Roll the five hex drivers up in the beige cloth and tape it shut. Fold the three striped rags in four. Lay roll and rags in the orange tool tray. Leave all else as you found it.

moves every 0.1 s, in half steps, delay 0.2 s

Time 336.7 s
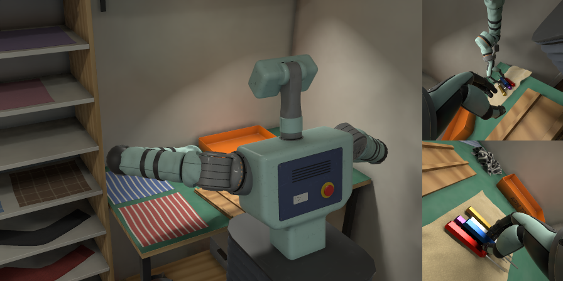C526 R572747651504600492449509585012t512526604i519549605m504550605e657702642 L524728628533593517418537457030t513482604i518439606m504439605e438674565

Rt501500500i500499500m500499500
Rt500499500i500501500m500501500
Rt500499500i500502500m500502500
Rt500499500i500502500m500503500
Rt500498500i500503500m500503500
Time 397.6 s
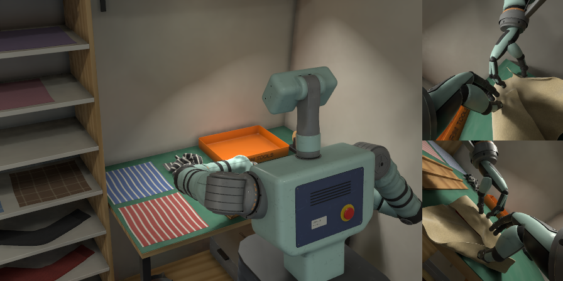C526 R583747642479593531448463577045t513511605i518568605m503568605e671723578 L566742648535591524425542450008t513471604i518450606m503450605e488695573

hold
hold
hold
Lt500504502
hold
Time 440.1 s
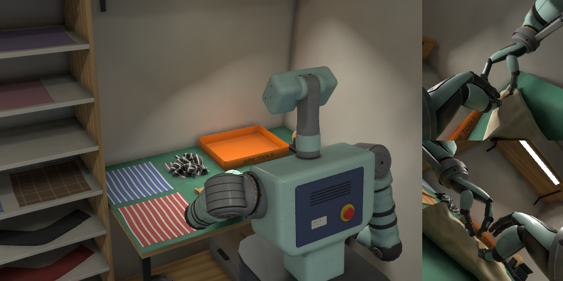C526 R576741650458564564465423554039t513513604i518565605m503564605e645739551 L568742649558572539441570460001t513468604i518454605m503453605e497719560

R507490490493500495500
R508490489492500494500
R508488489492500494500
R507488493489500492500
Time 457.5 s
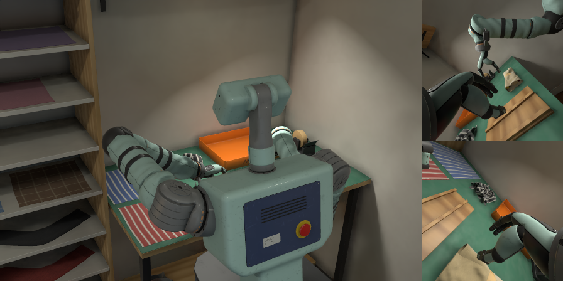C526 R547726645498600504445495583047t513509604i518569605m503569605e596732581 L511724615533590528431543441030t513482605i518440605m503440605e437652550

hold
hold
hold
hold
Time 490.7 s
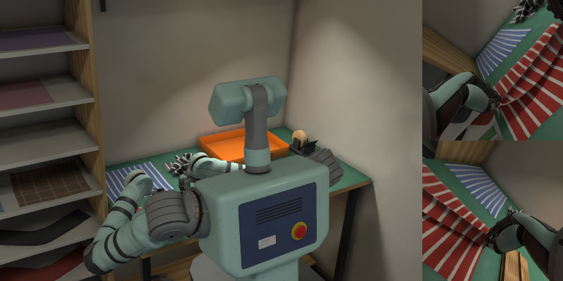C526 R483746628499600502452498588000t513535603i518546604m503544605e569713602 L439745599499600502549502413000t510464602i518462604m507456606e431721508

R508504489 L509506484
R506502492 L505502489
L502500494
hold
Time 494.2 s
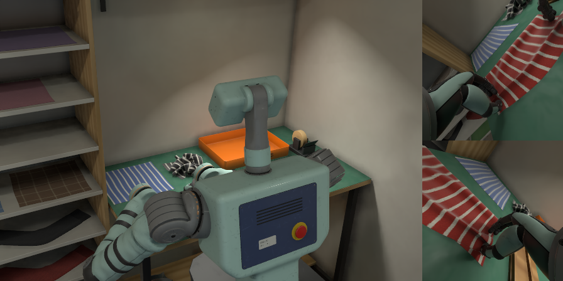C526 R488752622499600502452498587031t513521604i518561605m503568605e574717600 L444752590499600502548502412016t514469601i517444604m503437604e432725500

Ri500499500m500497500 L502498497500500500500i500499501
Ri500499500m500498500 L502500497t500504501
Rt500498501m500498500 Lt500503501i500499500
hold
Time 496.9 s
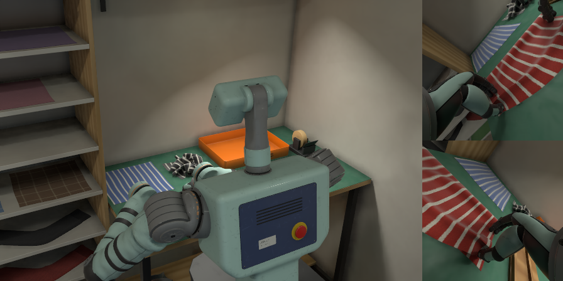C526 R487751623499600502451498587045t513512604i518566606m503572605e573716600 L443752593500600501548501413025t513478604i517439605m504440605e432724502

Rt500501500
Rt500500499i500500499m500499500 Lt500502500
Rt500497500i500504500m500502500 Lt500506500i500497500m500497500
Rt500494500i500508500m500505500 Lt500509500i500494500m500493500
Rt500494500i500508500m500505500 Lt500509500i500493500m500492500
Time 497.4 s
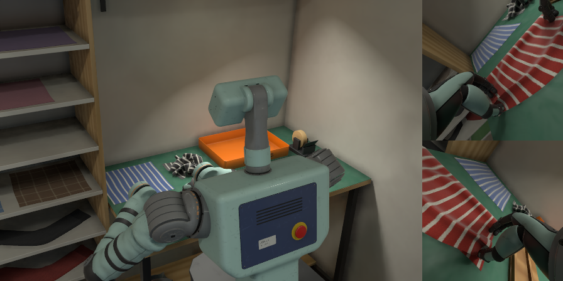C526 R487751623499600502451498587042t513512604i518565605m503568605e573716600 L443752593500600501548501413026t513479604i517440605m504441605e432724502

Rt500494500 Lt500508501i500494501m499492501
Rt500495500 Lt500506501i500496500m499494501
Lt500505501i501497500m499495501
Lt500503500
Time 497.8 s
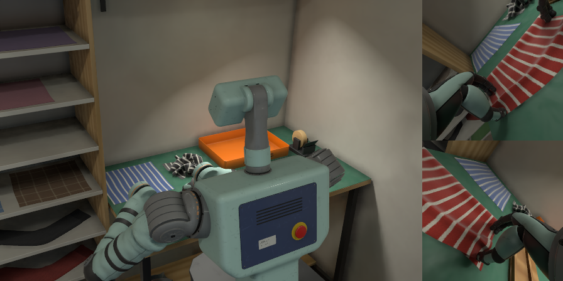C526 R487751623499600502451498587055t513506604i518573605m503573605e573716600 L443752593500600501548501413042t513488604i517433606m503433605e432724502

R501496498 Li501500500
R501494498 L500496500i500501500
R501494498 L502494501t500497500i499502500m501500500
R501492498500502500500t500501500 L502492501t500491500i499505500m501503500
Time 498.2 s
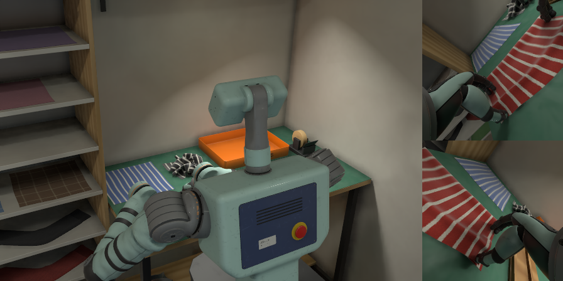C526 R487751623499600502451498587057t513504604i518574605m503573605e573716600 L443751593500600501548501413048t513491605i518431605m503431605e432724502

R501490498 L500490500t501485498i499508499m500505499
R502488497 L501488498t500501500i500499500m500501500
R502484497t500501500 L501484498
R501484498 L501482498
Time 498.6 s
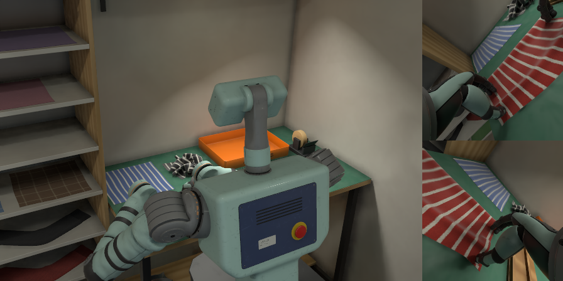C526 R487750623499600502452498588057t513504604i518574605m503573605e573716600 L443750593500600501548501413033t513481604i517437605m503434605e432724502

R501490498
hold
Rt500502500i500498500m500499500 Lt500501500i500499500m500499500
R501494498500496500500t500504500i500497500 L502494501500504500500t500504500i500496500m500496500
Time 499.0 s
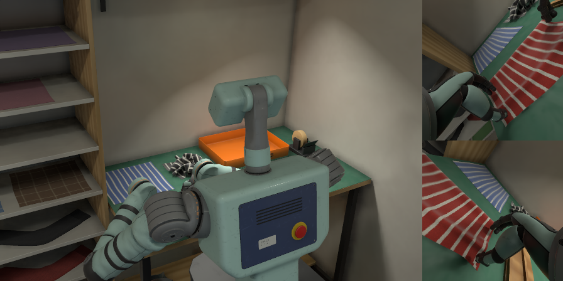C526 R487748623499600502452498588056t513505604i518574605m503573605e573716601 L443748593500600501548501413044t513489605i518432605m504433605e432723503

R501492496500490500500t500501500i500499500 L502492504500510500500
R499488492500482500500t500501500m500499500 L501488508500518500500
R498482489500472500500 L502482514500526500500
R496480488500468500500 L503480517502532501500
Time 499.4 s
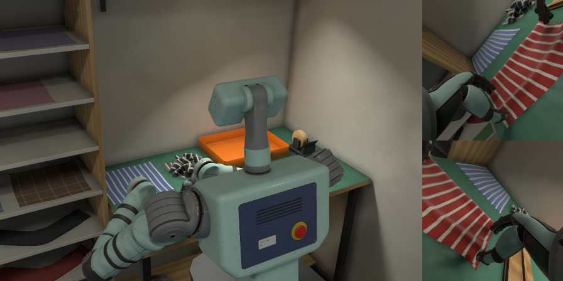C526 R486747622499600502445498584053t513507604i518572605m503572605e574715602 L443747594500600501542501409050t513492605i518429605m504429605e430722503

R498480486499466502500 L503480517502534501500
R498480486499464502500 L503478517501534498500
R499480487500464500500 L503478517501534498500
R499478487500464500500 L502478518500536500500
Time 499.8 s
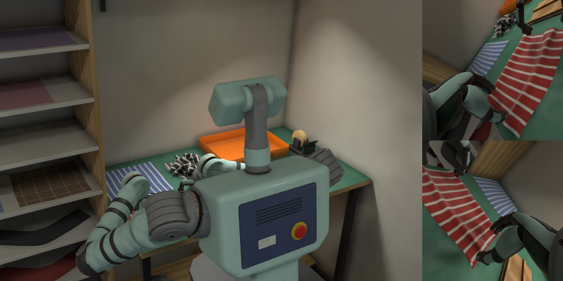C526 R485743619499600501425498566052t513507604i518572605m503572605e577711605 L443743598500600502517502402051t513492605i518429605m504429605e426717505

R496478488500466500500 L502478518500536500500
R496480488500466500500 L504478518500534500500
R498480486499464502500 L503478517500534500500
R498480486499464502500 L503480517501534498500
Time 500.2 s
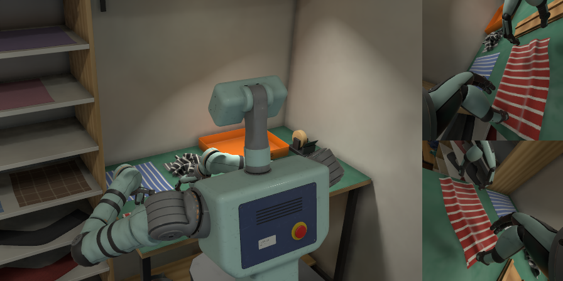C526 R485739617499600502410498544052t513507604i518572605m503572605e580707608 L444739603500600501490501400051t513492605i518429605m504429605e423711509

R493482485498466499500 L504482518503534500500
R490486483498466499500 L507486522502534501500
R487490481500466500500 L508490523500534500500
R482496480500466500500 L513494524500536500500
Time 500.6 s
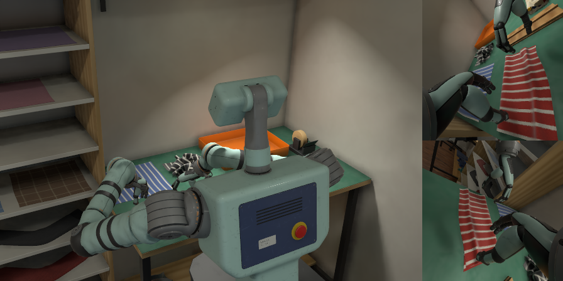C526 R483736613498600500402498518052t513507604i518572605m503572605e579704610 L444736607500600502464502407051t513492605i518429605m504429605e422707515

R479496478500464500500 L514496522500536500500
R479496478499464502500 L513498524500534500500
R482496477499466502500 L513498524500534500500
R480496476500466500500 L514496525500536500500
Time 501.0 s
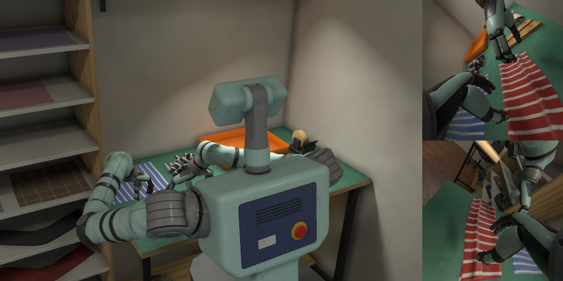C526 R478736609498600500400498491052t513507604i518572605m503572605e574702611 L447736613501600501440502420051t513492605i518429605m504429605e425704523

R479498478500466500500 L514496525502534501500
R479496478500466500500 L513496524502534501500
R481496479500468500500 L512496521500532500500
R486496482500474500500 L510496517500526500500
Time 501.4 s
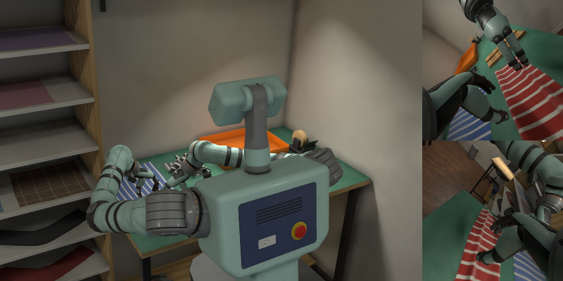C526 R473736604498600499406498465052t513507604i518572605m503572605e567701610 L449736619502600501421502439051t513492605i518429605m504429605e431700534

R492498487500482500500 L509494511502518501500
R496498492500490500500 L507494505502510501500
hold
R501496498
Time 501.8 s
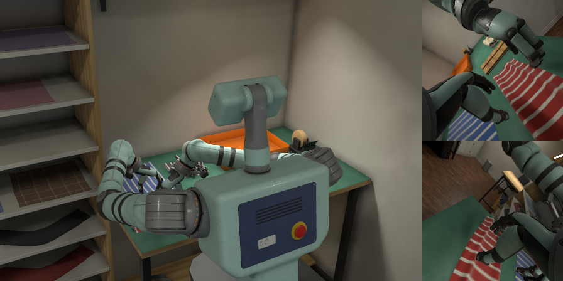C526 R471736602499600499413498451052t513507604i518572605m503572605e563700609 L451736622502600501412502452051t513492605i518429605m504429605e435697540

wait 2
R504498498 L505500496
R506498495 L509504494
R511496488 L514510490
R517496483 L520518485
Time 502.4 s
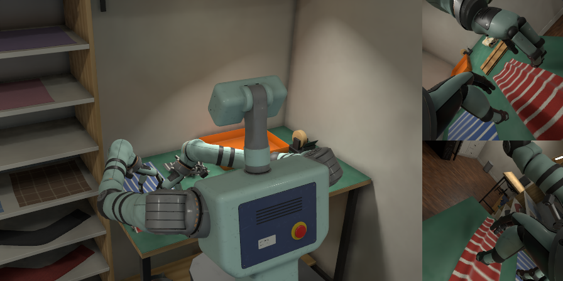C526 R471736602499600499413498451052t513507604i518572605m503572605e563700609 L452736622502600501412502452051t513492605i518429605m504429605e435698540

R520498482 L524522483499500502500
R520498482500502500500 L524524483
R517496483 L522522486
R515496486 L518522488
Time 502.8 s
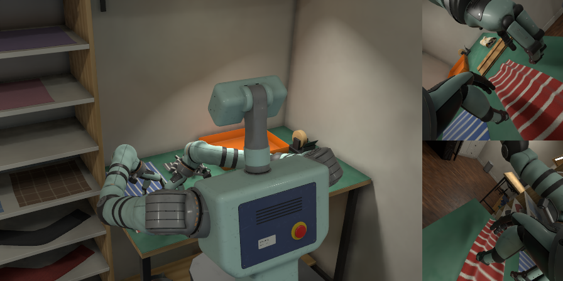C526 R474736598498600499413498452052t513507604i518572605m503572605e567701610 L456741619501600501413501451051t513492605i518429605m504429605e435702537

R510498490 L511520491
R506498492 L506520495
R505496493 L502518497
R503496495 L501516498
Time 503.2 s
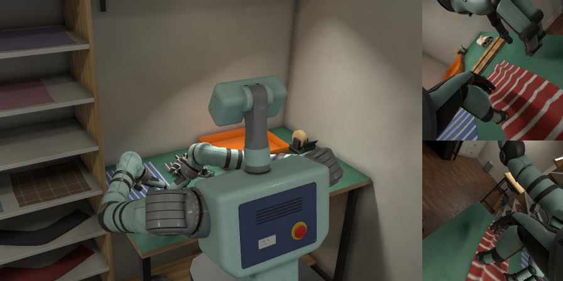C526 R477736596498600499412498452052t513507604i518572605m503572605e569702610 L459746617501600501413501452051t513492605i518429605m504429605e437705535

R502498497 L501510498
R502498497 L502506497
hold
hold
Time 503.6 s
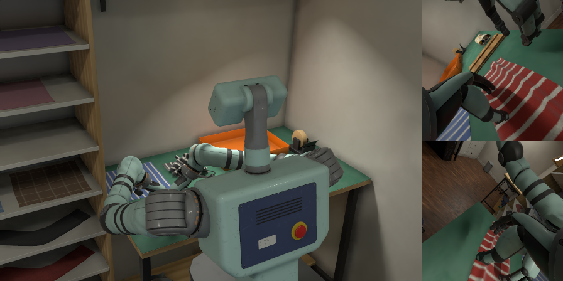C526 R477736595498600499412498452052t513507604i518572605m503572605e569702610 L459750617501600501413501452051t513492605i518429605m504429605e437707535

L501498498
hold
L501498498
hold
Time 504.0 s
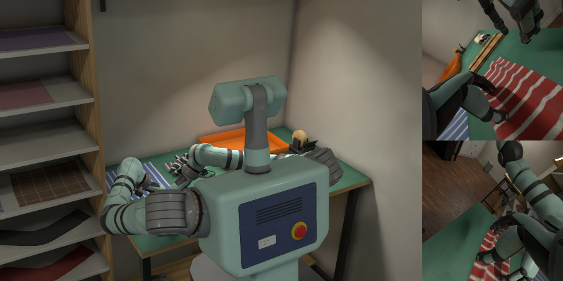C526 R477736595498600499412498452052t513507604i518572605m503572605e569702610 L459751617501600501413501452051t513492605i518429605m504429605e438707535

L501498498
L501500498
hold
hold
Lt500501500
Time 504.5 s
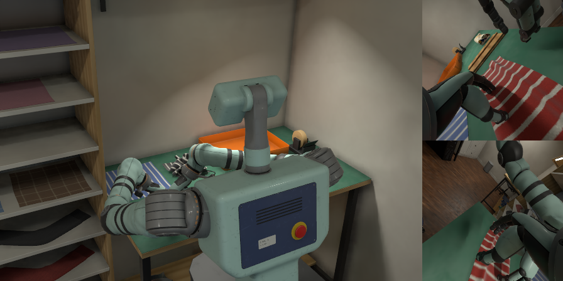C526 R477736595498600499412498452052t513507604i518572605m503572605e569702610 L459751617501600501413501452051t513492605i518429605m504429605e438707535

L498498499
L499500502
L498500503
L497500505
L495500507
L495502507t498500499
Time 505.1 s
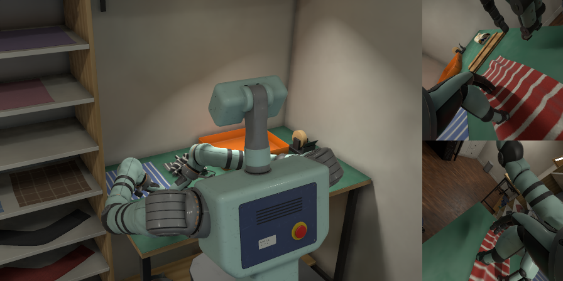C526 R478736595498600499412498452052t513507604i518572605m503572605e569702610 L459751618501600501413501451052t514493605i518429605m504429605e439706536

L495502507t497500499m500499500
L497500505
L498500503
Lt497500500
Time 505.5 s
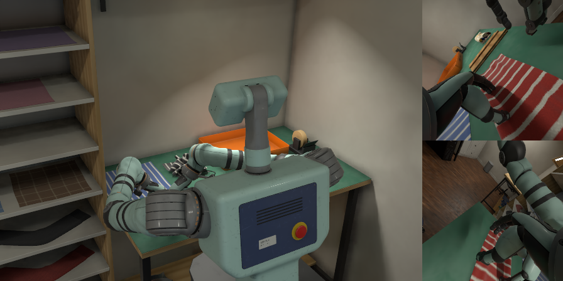C526 R478736595498600499412498452052t513507604i518572605m503572605e569702610 L458752620501600500413501451052t514493604i518429605m504429605e440705538

hold
hold
L500500500t498500501m499499501
L499500502500504500500
L498500503500506500500
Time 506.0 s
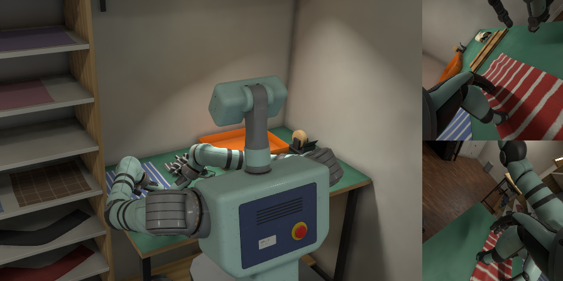C526 R477736595498600499412498452052t513507604i518572605m503572605e569702610 L457752620501600501413501452052t512493604i518429605m504428605e440705539

L497502505500506500500
L496502502500504500500
L496502502500504500500t498500500
L497502505500506500500m499499500
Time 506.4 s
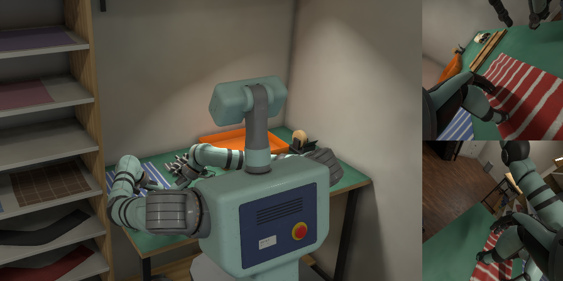C526 R478736595498600499412498452052t513507604i518572605m503572605e569702610 L457751621501600500411501455052t513493605i518429605m503428606e441703541

L498502503500506500500
Lt497500499
Lm500499500
Lt496500499
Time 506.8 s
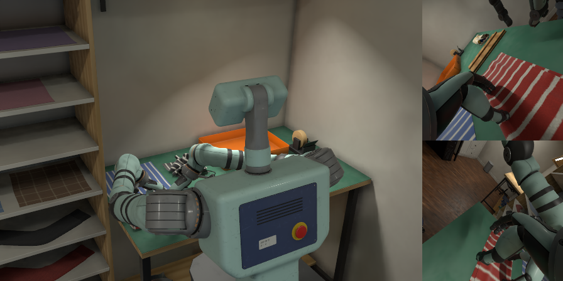C526 R478736595498600499412498452052t513507604i518572605m503572605e569702610 L456751622501600500409501458052t514493605i518429605m503428605e443701543

hold
hold
Lt498500500
R498498499502500501500
R497502500503500502500 L501498498
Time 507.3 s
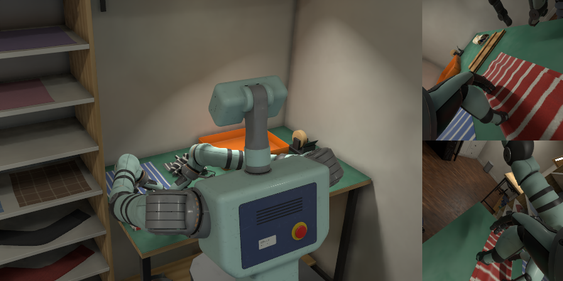C526 R477736595498600499412498452052t513507604i518572605m503572605e569702610 L456752622501600500409501458052t512493604i518429605m503428605e443701543

R494506501505502503500 L500494500
R488512504507502505500 L500488497t499500501
R485516504509502504500 L501482496t501500501m501500500
R483516503511504505500 L501482496t502500500
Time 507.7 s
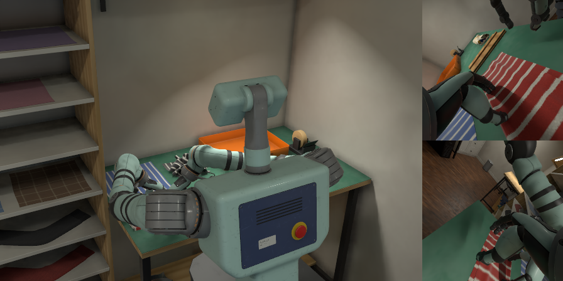C526 R476738596496600502412498453052t513507604i518572605m503572605e569703609 L456751622501600500409501458052t511493604i518429605m503428605e443701543

R483518503509502504500 L500484500m500501500
R487520505508502503500 L499486502500498500500
R487520508505502503500 L495490504501494498500
R487520508 L493496507501492498500
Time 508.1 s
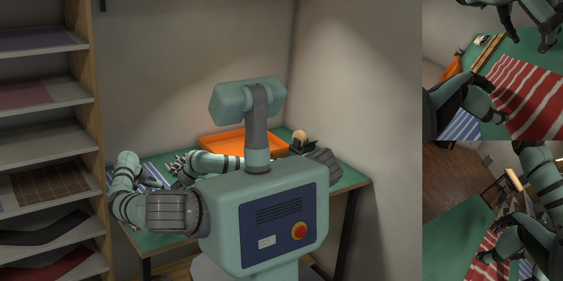C526 R472742597494599509411498454052t513507604i518572605m503572605e567705607 L456748623501600500409501458052t512493604i518429605m504428605e442700543

R487520508 L493498507500494500500
R491520506 L493500507502494501500
R495516504 L495502504502494501500
R497512500 L498504499
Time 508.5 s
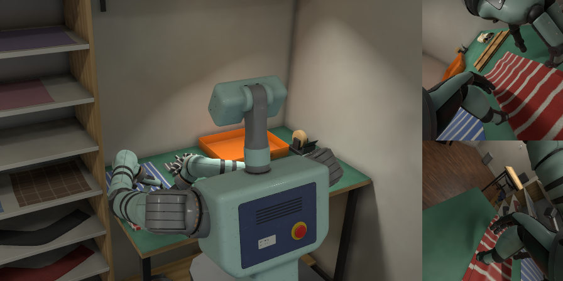C526 R469747599493599510411498454052t513507604i518572605m503572605e565707605 L454748625502600501412502453052t512493604i518429605m503429605e442699544

R500508500 L501506498
R501504498 L501504498
R501502498 L502500497
hold
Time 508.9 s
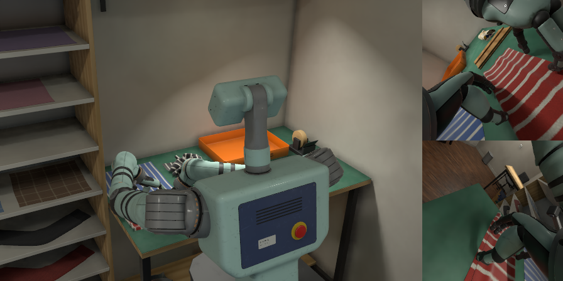C526 R468750600493599510411498455052t513507604i518572605m503572605e564709604 L453750626502600501412502452052t512493604i518429605m503429605e444698545

hold
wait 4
L502496494
hold
hold
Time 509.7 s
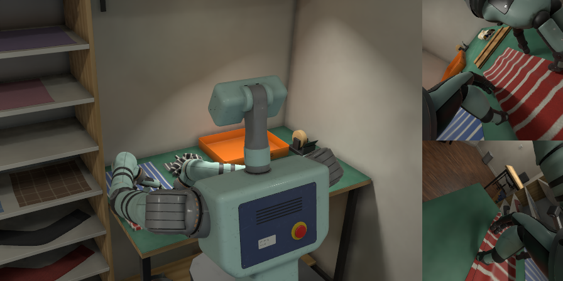C526 R468750600493599510411498455052t513507604i518572605m503572605e564709604 L453750626502600501412502452052t512493604i518429605m503429605e443699545

hold
R501498498
R500500500 L505498496
hold
R501500498 L503500495
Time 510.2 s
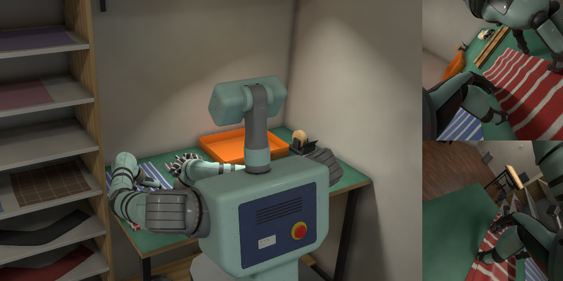C526 R468751600493599510411498454052t513507604i518572605m503572605e564709604 L453750625502600501412502452052t512493604i518429605m503429605e443699545

R501500498
R500500500 L503498495
L502498497
hold
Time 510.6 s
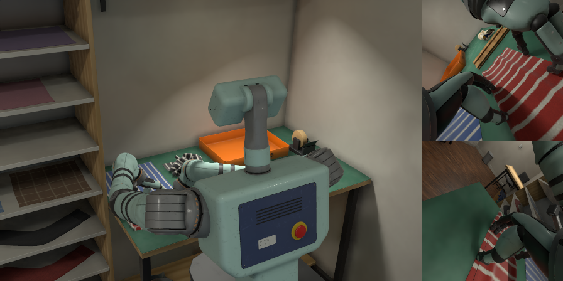C526 R468751600493599510411498454052t513507604i518572605m503572605e563709603 L454751625502600501412502452052t512493604i518429605m503429605e443700544

L502496497
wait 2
R501498498 L501498496
R503502500 L502500497
R501502498 L502502497
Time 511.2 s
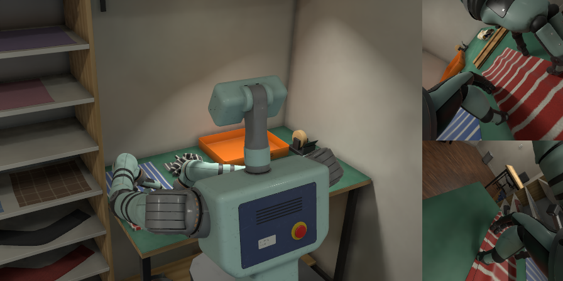C526 R468751600493599510411498455052t513507604i518572605m503572605e563709603 L454751625502600501412502452052t512493604i518429605m503429605e443700544

R501504498 L502502497
hold
hold
R502502501i500499500 L500504497t501499501
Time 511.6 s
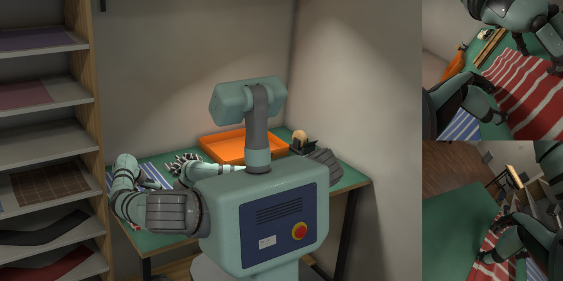C526 R468752600493599510411498455053t512507604i518572605m503572605e563709603 L454752625502600501412502452052t512494604i518428605m503429605e444699545

Lm501499500
Lt501499501
hold
Rt501502500i500498500m500499500 Lt501500500i500501500m500501500
Rt500506500i500494500m500495500 Lt501497500i500505500m500505500
L501502496
Ri500495500m500495500 Li500505500m500505500
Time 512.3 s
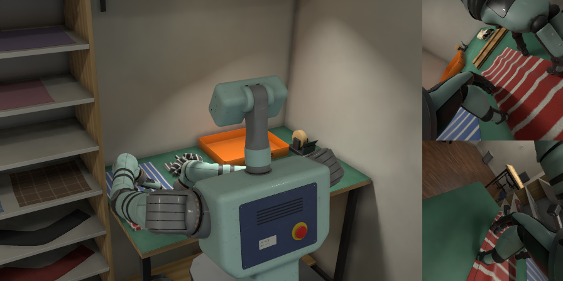C526 R468752600493599510411498455052t512507604i518572605m503572605e563709603 L454751625501600501412502452052t512493605i518429605m504428605e444699545

R500504500i500495500m500495500 Lt501496500i500505500m500505500
Ri500495500m500495500 L501502498i500505500m500505500
R501502498t500501500i500495500m500495500 Li500505500m500505500
Ri500495500m500495500 Li500505500m500505500
